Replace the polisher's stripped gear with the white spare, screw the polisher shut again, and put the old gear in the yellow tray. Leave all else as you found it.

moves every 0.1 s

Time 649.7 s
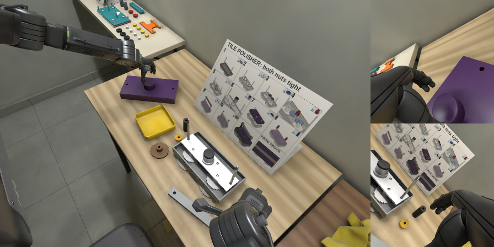C552 R532636290500600502564499576072t513497604i520582605m505582605r492534556l482533550e522568201 L460658440500600500461500408066t513500605i520421606m506422605r492466556l482467550e397573384

R510509456499495500500
R505505475499497500500
hold
hold
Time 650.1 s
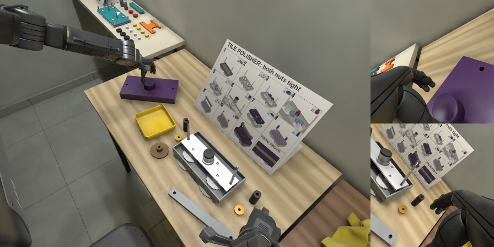C552 R534638281500600501562499579072t513497604i520582605m505582605r492534556l482533550e520562194 L460658440500600500461500408066t513500605i520421606m506422605r492466556l482467550e397573384

hold
R499499499
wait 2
R499499500
R499500501 L499499500
hold
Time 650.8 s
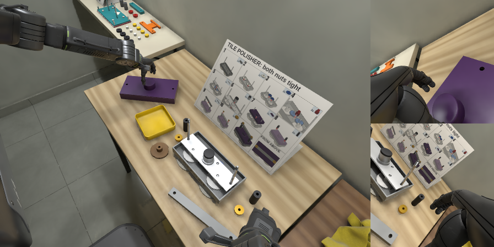C552 R534637281500600500562500579072t513497604i520582605m505582605r492534556l482533550e520562193 L460658440500600500461500408066t513500605i520421606m506422605r492466556l482467550e397573384

hold
hold
R499499499 L498511498
L498522498
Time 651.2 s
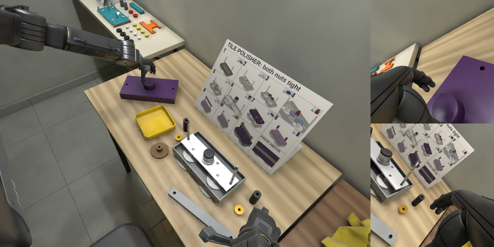C552 R534637282500600500562500579072t513497604i520582605m505582605r492534556l482533550e520562194 L460659440500600500461500408066t513500605i520421606m506422605r492466556l482467550e397573384

L498527497
L499524498
L500516498
hold
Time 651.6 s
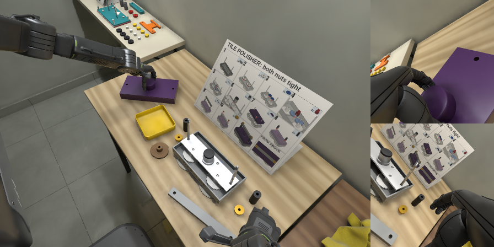C552 R534637282500600500562500579072t513497604i520582605m505582605r492534556l482533550e520562194 L459667440500600500461500408066t513500605i520421606m506422605r492466556l482467550e402577381

hold
L499500499
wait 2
Lt500497499i500503499m500505500
hold
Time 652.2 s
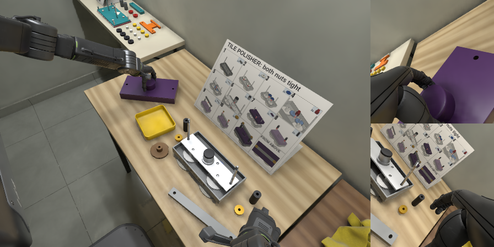C552 R534637281500600500562500579072t513497604i520582605m505582605r492534556l482533550e520562194 L459667440500600500461500408064t513499605i520422606m506423605r492466556l482467550e403578381

Lt500496500i500503500m500505501
Lt500494500i500506500m500505500
Lt500494500i500506500m500505500
Lt500495500m500500499
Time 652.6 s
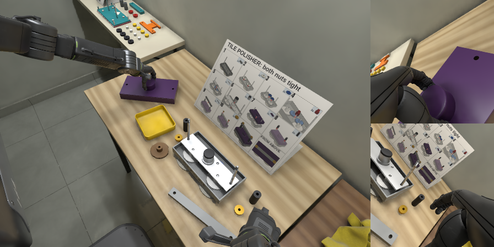C552 R534637282500600500562500579072t513497604i520582605m505582605r492534556l482533550e520562194 L459667440500600500461500408052t513493604i520429605m506429605r492466556l482467550e403578381

Lt500495500i500505500m500499500
Li500502500m500503500
Lt500487499i499506500m500508499r500500498l500500499
Lt501479497i499511499m499511498l500500498
Lt501477496i499512499m499511498r500500497l501500498
Lt502476496i499513499m500512498l501500498
L499494499m500512498r500500498l501500498
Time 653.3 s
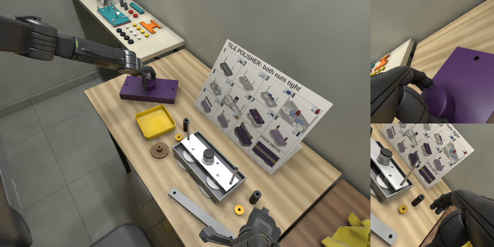C552 R534637281500600500562500579072t513497604i520582605m505582605r492534556l482533550e520562194 L459667440500600500461500408047t512490604i520431605m505431605r492466553l483467548e403578381

L499486499r500500498l500500498
L499477499r500500498l500500498
L499470499
L499471499r500500498l500500498
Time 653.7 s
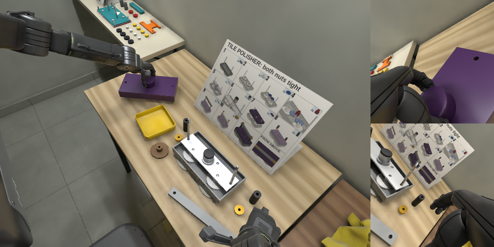C552 R534637282500600500562500579072t513497604i520582605m505582605r492534556l482533550e520562194 L459662440500600500461500408047t513491605i520431606m505431605r492466551l482467545e399575383

L499479499
hold
L500495499r500499498l500499499
hold
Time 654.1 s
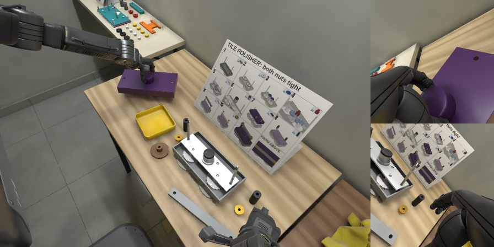C552 R534637282500600500562500579072t513497604i520582605m505582605r492534556l482533550e520562194 L459657440500600500461500408047t513491605i520431606m505431605r492466549l482467544e396573384

hold
hold
L509486484500503500500
L518474469500507500500r499499499l500499499e489488507
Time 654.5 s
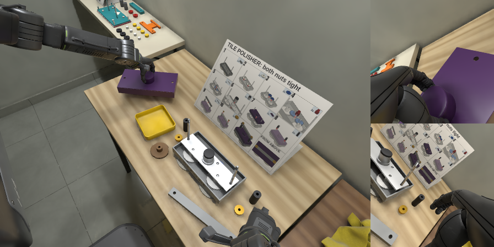C552 R534637282500600500562500579072t513497604i520582605m505582605r492534556l482533550e520562194 L460657439500600500460500408047t513491605i520431606m505431605r492466548l482466543e395572384

L528462454500510500500
L532455446500512500500
L535452442499513500500
L536451440499514500500
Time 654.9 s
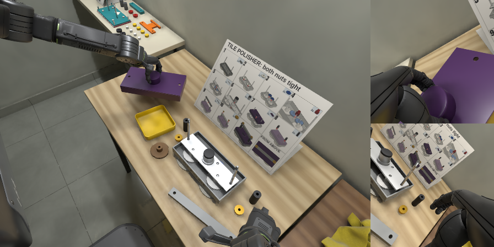C552 R534637282500600500562500579072t513497604i520582605m505582605r492534556l482533550e520562194 L469644424500600501450501413047t513491605i520431606m505431605r491465547l482465542e391568387

L537451440499515500500
L537451439499515500500
L537451439500515500500e514494505
L537455437500515500500e521497504
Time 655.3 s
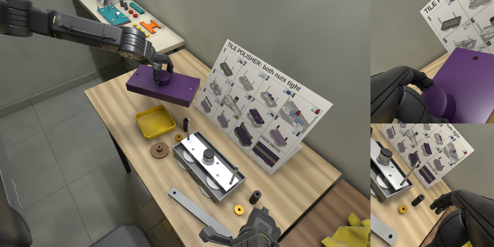C552 R534637282500600500562500579072t513497604i520582605m505582605r492534556l482533550e520562194 L481629406500600500437500422047t513490605i520431606m505431605r491465547l482465542e392565388

L540464434500516499500e529503501
L542476431499516499500e536510497
L544485429499517500500e542515493
L544491428499517500500e546517489
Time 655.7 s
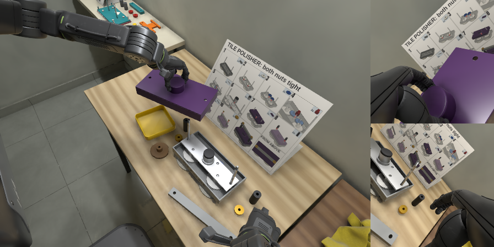C552 R534637281500600500562500579072t513497604i520582605m505582605r492534556l482533550e520562194 L493621385500600500425500434047t513490605i520431606m505431605r491465547l482465542e402567387

L544492427500518499500e549517486
L544494427500518499500e551516482
L544493428500517499500e553514479
L542496430499517500500e553512476
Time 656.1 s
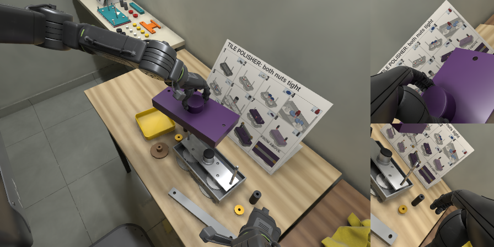C552 R534637281500600500562500579072t513497604i520582605m505582605r492534556l482533550e520562194 L507619362501600500414501449047t513490605i520431606m505431605r491465547l482465542e417573382

L536508439499514500500e545513475
L528522452500511499500e533514475
L517530470500507499500
L507531485
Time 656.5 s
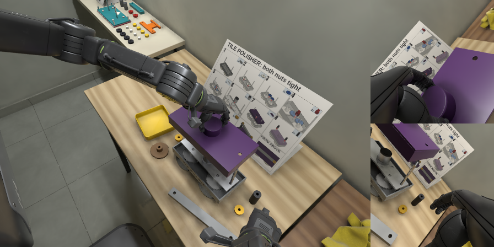C552 R534638281500600501562500579072t513497604i520582605m505582605r492534556l482533550e520562194 L518624345500600500408500461047t513490605i520431606m505431605r491465547l482465542e429577374

L501522495
L498512499
Lt500476495i498512498r500499500
hold
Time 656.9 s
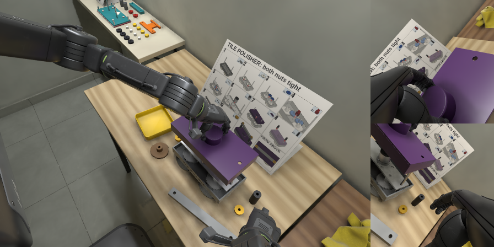C552 R534637281500600501562500579072t513497604i520582605m505582605r492534556l482533550e520562194 L518629344501600500407501462047t513490605i520431606m505431605r491465547l482465542e430579372

hold
hold
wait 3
L498499501
hold
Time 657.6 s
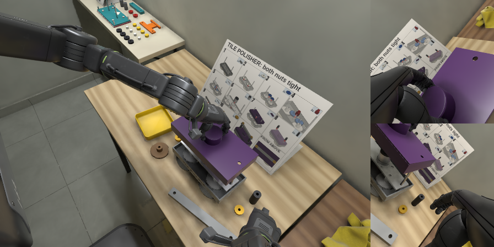C552 R534638281500600501562500579072t513497604i520582605m505582605r492534556l482533550e520562194 L518630344501600500407501462046t512490604i520431605m505431605r491464547l482465542e429579372

hold
hold
L497502499501501500500
L496505497
L496510497501502500500
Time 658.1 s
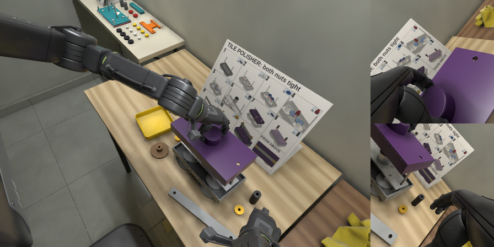C552 R534638281500600501562500579072t513497604i520582605m505582605r492534556l482533550e520562194 L518631344501600500407501463046t512490604i520431605m505431605r491464547l482465542e429579372

L497511498
L498509499t502476496
L498505500
hold
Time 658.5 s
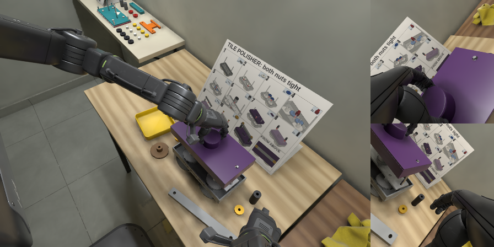C552 R534638281500600501562500579072t513497604i520582605m505582605r492534556l482533550e520562194 L518634343501600501407501464046t512490604i520432605m505431605r491464547l482465542e429581371

hold
hold
L499502500
L499505500
L499510500
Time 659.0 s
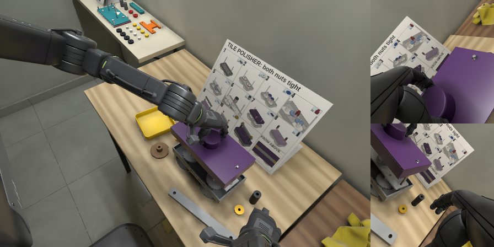C552 R534638281500600501562500579072t513497604i520582605m505582605r492534556l482533550e520562194 L518635343501600501407501464046t512490605i520432605m505431605r491464547l482465542e429581371

L499512500
L499509500
L498507500
hold
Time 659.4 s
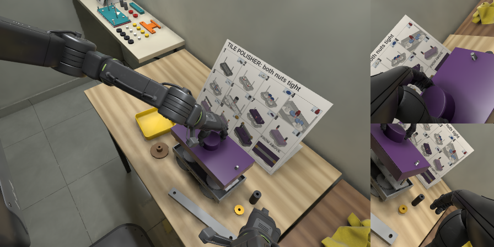C552 R533637281500600501562500579072t513497604i520582605m505582605r492534556l482533550e520562194 L518636343501600501407502464046t512490605i520432605m505431605r491464547l482465542e429582370

hold
hold
hold
L498501500
L498497500
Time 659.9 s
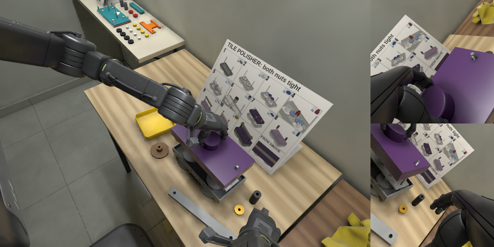C552 R534637281500600501562500579072t513497604i520582605m505582605r492534556l482533550e520562194 L518636343501600501407501464046t512491604i520432605m505432605r491464547l482465542e429582370

L499496500
hold
hold
L498498500
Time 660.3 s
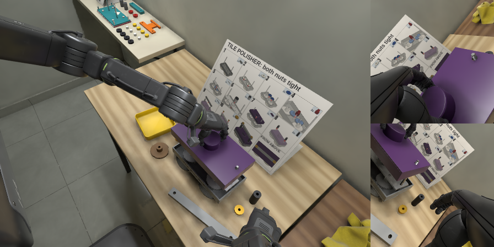C552 R534638281500600501562500579072t513497604i520582605m505582605r492534556l482533550e520562194 L518636343501600500407501464046t512490605i520432605m505431605r491464547l482465542e429582370

hold
hold
L499498500501500500500
hold
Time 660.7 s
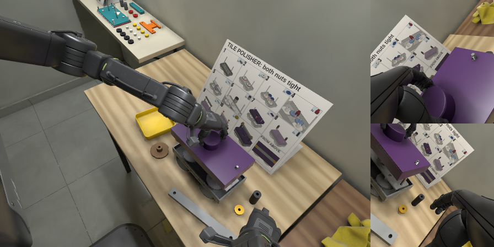C552 R534637281500600501562500579072t513497604i520582605m505582605r492534556l482533550e520562194 L518636343501600501407501464046t512490605i520432605m505431605r491464547l482465542e429582370

L500499500
L500500501
hold
L498500501
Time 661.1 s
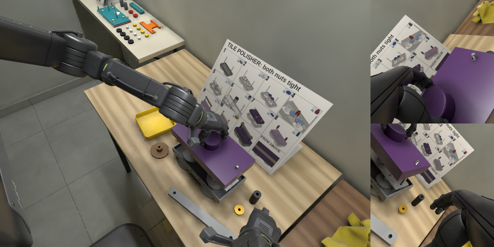C552 R534637281500600501562500579072t513497604i520582605m505582605r492534556l482533550e520562194 L518636343501600501407501464046t512491605i520432605m505431605r491464547l482465542e429582370

L498499501500500500500
L497499501
L497499500
hold
L497499499
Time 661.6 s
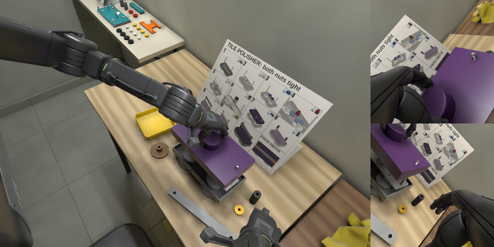C552 R534638281500600501562500579072t513497604i520582605m505582605r492534556l482533550e520562194 L518636343501600501407501464046t512490605i520432605m505431605r491464547l482465542e429582370

L497499499
L498499499
L499499499
hold
L500499499
L500499500
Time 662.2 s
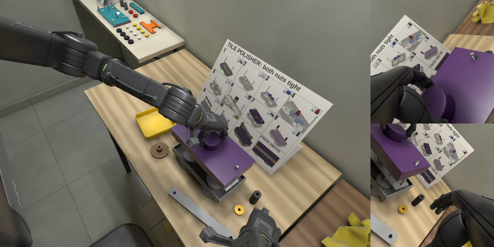C552 R534638281500600501562500579072t513497604i520582605m505582605r492534556l482533550e520562194 L518636343500600501407501464046t512490605i520432605m505431605r491464547l482465542e429582370

hold
L499501501
L498502501
hold
